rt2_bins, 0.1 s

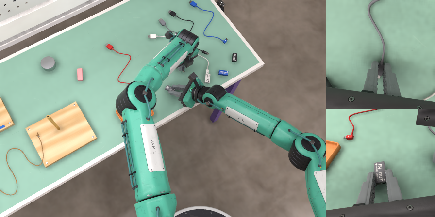R 652 332 866, 22 77 -61, 96 -28 -1, 19. L 766 321 864, 0 1 -100, 72 -69 0, 10. Camera 87 295 2162, 34 4 -94, 22 -97 4

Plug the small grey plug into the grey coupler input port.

0 128 128 128 128 128 128 255 128 129 139 126 127 128 255
